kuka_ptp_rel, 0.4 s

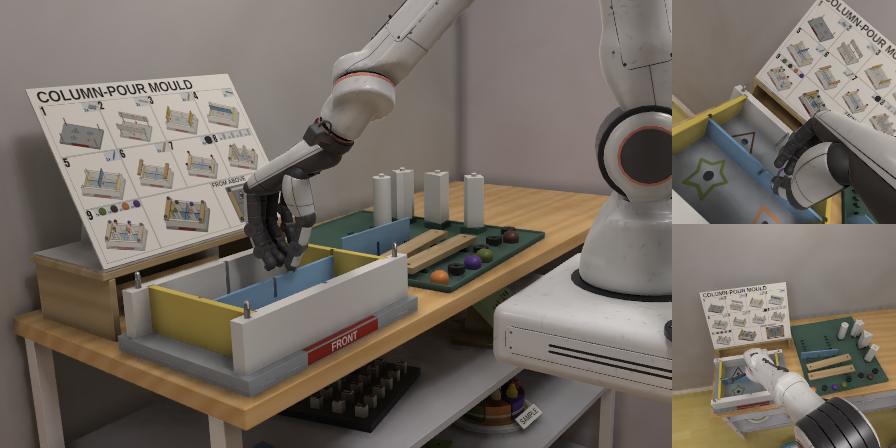R joints -21 3 133 -48 12 53, 538 177 109, 1 2 -100, 99 14 1, 12, tips 21 49 176, 30 83 178, 5 83 177, -18 84 173, -39 86 155. Torso joints 572. Base. Camera -218 1007 426, 60 -77 -23, -79 -61 -4

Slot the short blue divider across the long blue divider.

PTP_REL {A1 9.15, A2 -3.08, A3 1.01, A4 28.60, A5 -2.03, A6 -34.49}
GRIP(12.5)
